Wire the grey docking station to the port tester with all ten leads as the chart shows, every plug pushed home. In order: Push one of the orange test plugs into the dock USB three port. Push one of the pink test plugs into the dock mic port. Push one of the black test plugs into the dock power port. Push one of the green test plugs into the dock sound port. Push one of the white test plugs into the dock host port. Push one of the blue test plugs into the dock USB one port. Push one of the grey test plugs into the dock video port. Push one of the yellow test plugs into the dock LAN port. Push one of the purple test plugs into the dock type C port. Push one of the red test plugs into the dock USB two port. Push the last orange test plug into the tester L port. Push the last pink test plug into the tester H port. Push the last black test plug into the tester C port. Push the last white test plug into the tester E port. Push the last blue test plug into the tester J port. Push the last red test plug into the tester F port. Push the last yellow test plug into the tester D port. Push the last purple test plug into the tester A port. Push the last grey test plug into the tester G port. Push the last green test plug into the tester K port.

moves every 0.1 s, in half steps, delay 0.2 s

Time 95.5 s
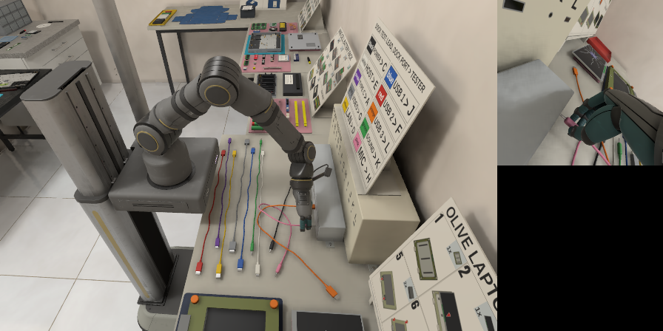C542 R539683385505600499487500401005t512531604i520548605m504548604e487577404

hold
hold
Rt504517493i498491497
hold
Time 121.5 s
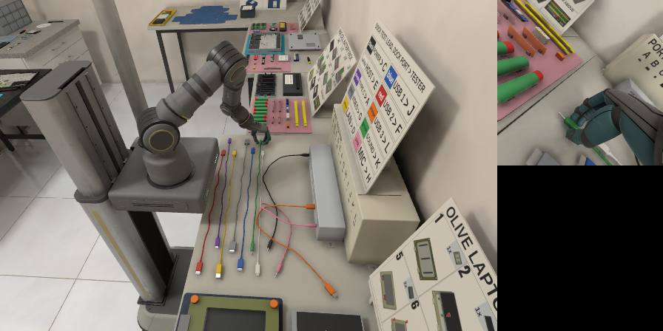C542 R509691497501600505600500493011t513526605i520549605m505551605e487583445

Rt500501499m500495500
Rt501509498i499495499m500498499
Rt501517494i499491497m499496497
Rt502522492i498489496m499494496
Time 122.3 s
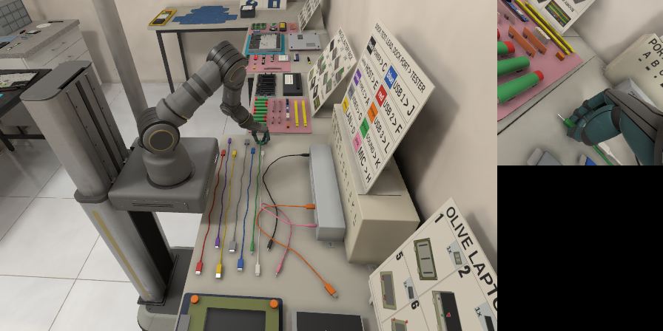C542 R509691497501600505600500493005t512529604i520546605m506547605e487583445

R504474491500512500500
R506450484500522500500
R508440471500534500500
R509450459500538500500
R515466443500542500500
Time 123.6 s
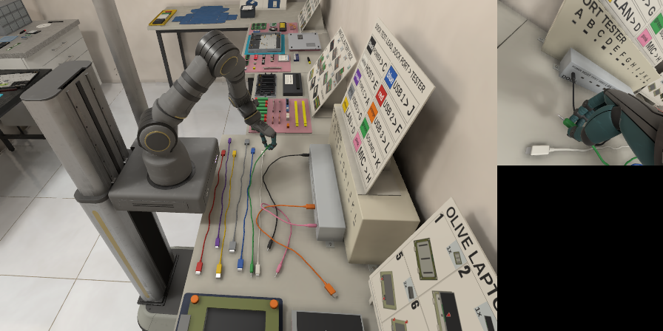C542 R516678471503600504577500437005t512529604i520546605m506547605e483572434

R524486411498548501500
R522488412498548501500
R524488411498546501500t504520493i497489496
R525490398500544500500
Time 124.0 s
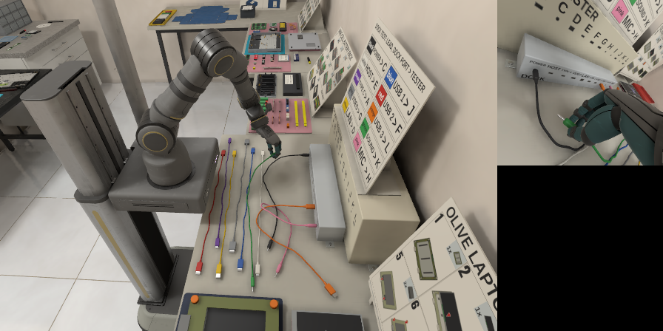C542 R520675456504600503556500417005t512529604i520546605m506547605e481569428

R529492382500542500500
R530494369500540500500
R530498365500538500500
R531500364500536500500
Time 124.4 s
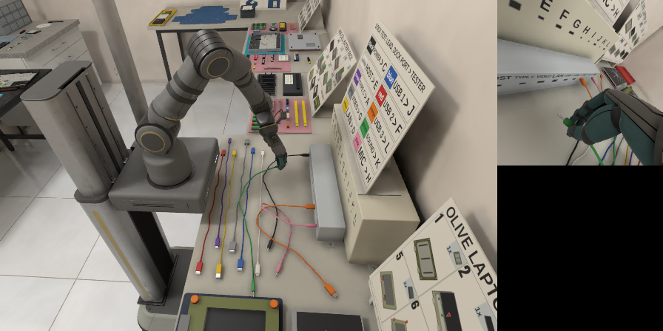C542 R524673438505600502532500405005t513530605i519547606m506547604e480568421

R529502363500536500500
R529504363498536501500
R529506367497534499500
R529516386499530498500
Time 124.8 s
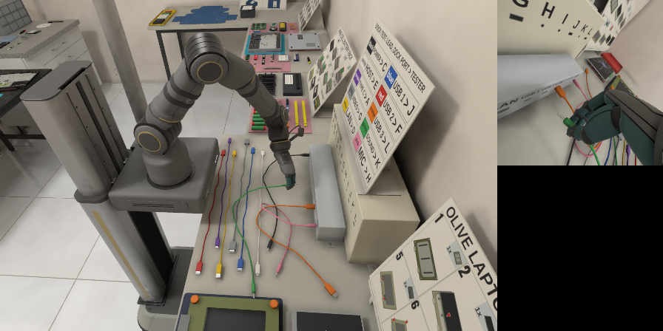C542 R530674415505600501511501401005t513530605i519547606m506547604e479567413

R529526412499524498500
R527542445
R524550470
R517540489
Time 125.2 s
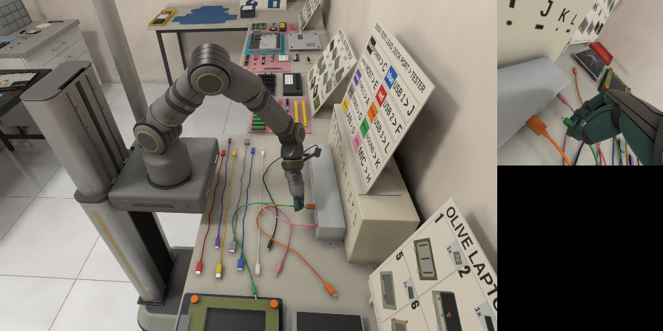C542 R535677396505600500493500400005t513530605i519547606m506547604e481570407

R508522497
hold
Rt502519492i498488494m499493497
hold
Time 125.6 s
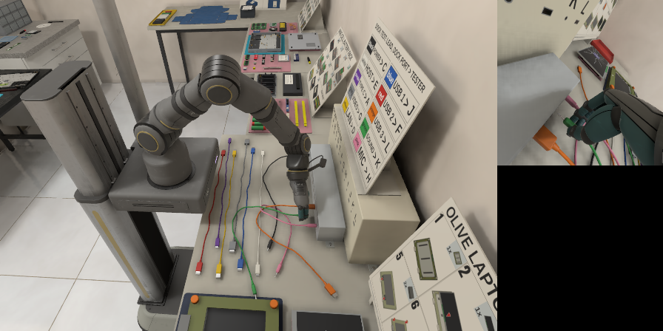C542 R537683394505600499492500400005t513530605i519547606m506547604e486576405

hold
hold
hold
R503498498500506500500
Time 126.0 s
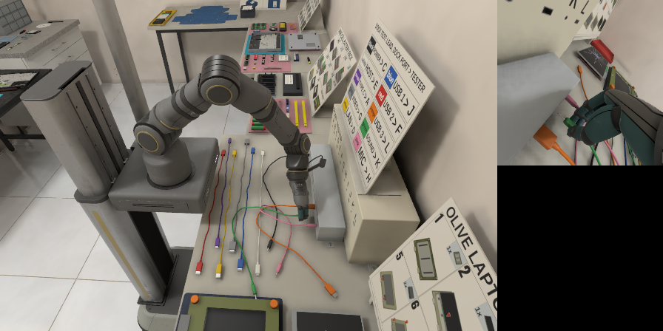C542 R537683394505600499492500400005t513530604i519546605m506547605e487576405

R505498497501510497500
R510500496501510497500
R512500497
R518500498499504498500
R521500499
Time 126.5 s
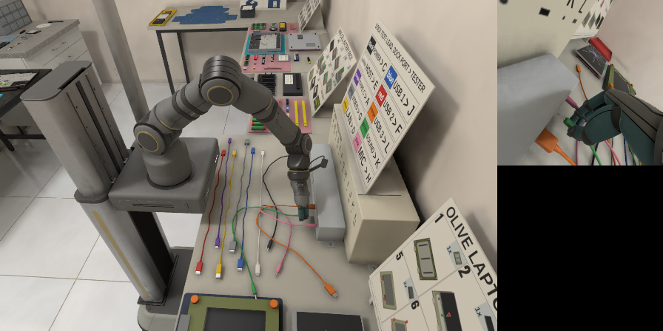C542 R538683394506600499488500401005t513530604i519546605m506547605e487577405

R516500499
hold
hold
R504500500502500499500
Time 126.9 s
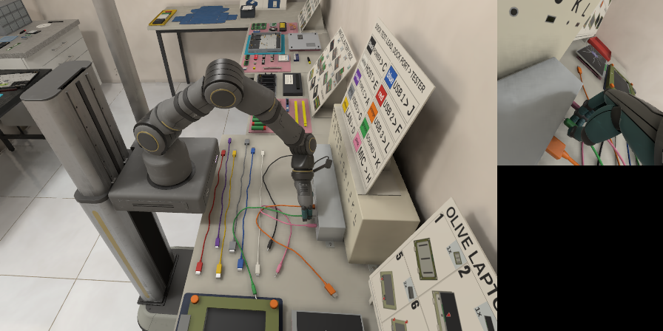C542 R541683394506600499486500401005t512530604i519546605m506547605e488579405

hold
hold
R507498500t505522491i498487495m498490495
R510498501499502498500t506527487i497485493m498488493
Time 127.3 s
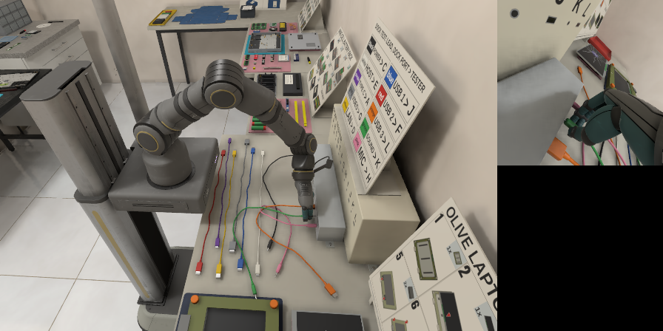C542 R541683394507600499486500401004t512530604i519546605m506547605e488579405

R514498500t506528487i497484493
R514500500500504496500m500488494
R513500499500504496500t506528486i499483492
R514502500500506496500
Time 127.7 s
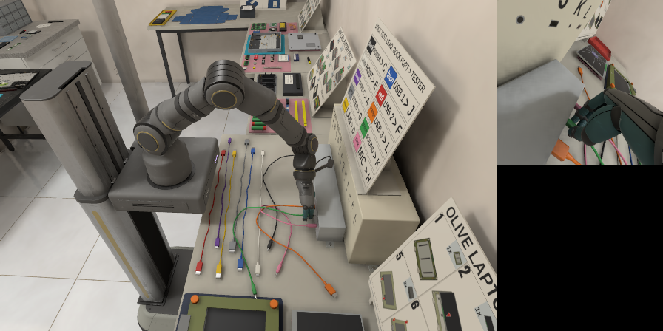C542 R542683394507600499485500401004t511530604i516546605m503547604e489579405

R516502499501504497500
R519500500
R521500499
R523500499501500497500
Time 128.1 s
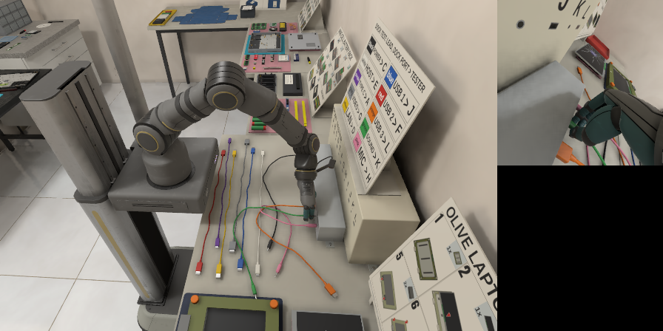C542 R543683394509600498482500402004t509530604i517546605m503547605e490580405

hold
hold
Rt510527487m501487493
hold
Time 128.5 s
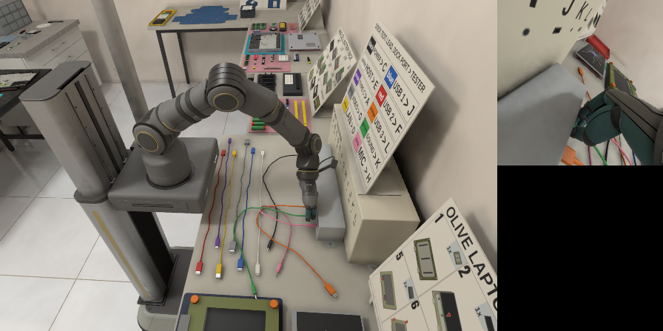C542 R544683394509600499482500402004t508531604i517546605m504548605e490581405

hold
R506500498501494502500m497486492
R499498498502488506500t508521492i500485494m497488494
R499498498t502507498i500495498m498496498
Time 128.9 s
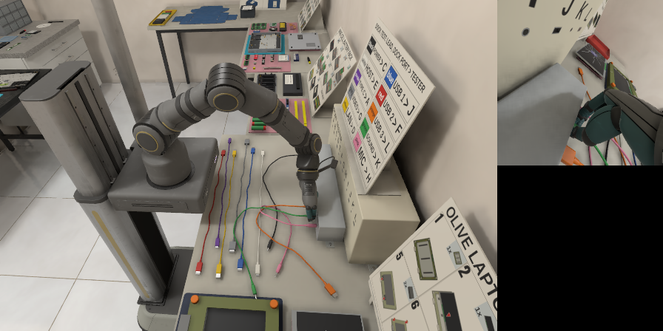C542 R544683394509600499482500402003t509531604i517546605m508547605e490581405

Rt499500500i499501500m499501500
Rt498500499i497502500m500502500
R502500499500498500500t499499500i499502500m501502500
Rt500498500i499502500m501502500
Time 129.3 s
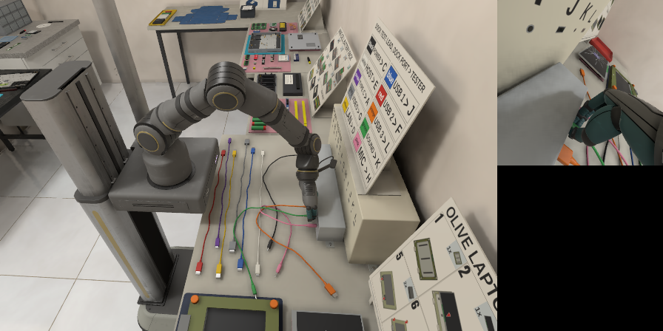C542 R544683394506600500486500401007t509529604i518548606m507549605e489580405

Rt501495500i499505500m500505500
Rt503495500i501505500
Rt503498500
Ri502503500m499501500
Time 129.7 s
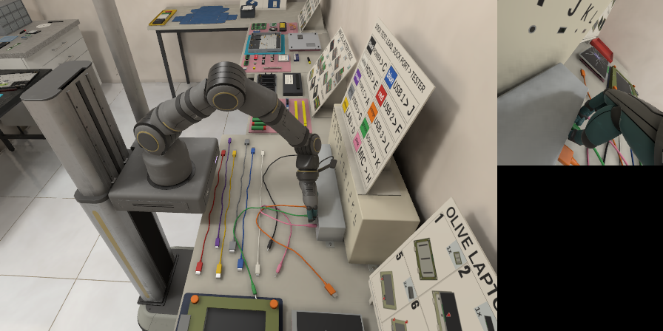C542 R544683393506600499487500401015t510524604i517552606m507553605e489580405

R497496499t502500500i502503500m498502500
R490478499500498500500m499502500
R478456500500494500500m499503501
R465448501500482500500m500501500
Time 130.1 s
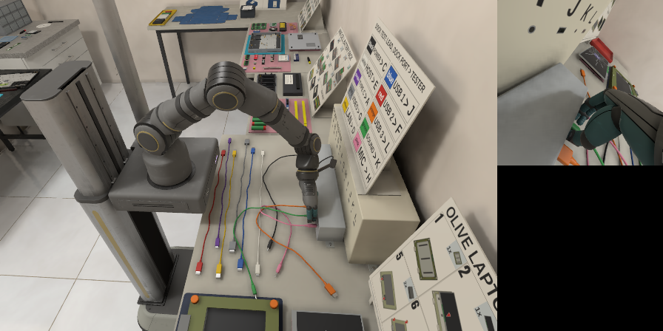C542 R544683394506600499487500401018t512524604i519555606m506554605e489580405

R454452506500470500500
R445464518500460500500
R446472535501456502500
R454482558499456503500
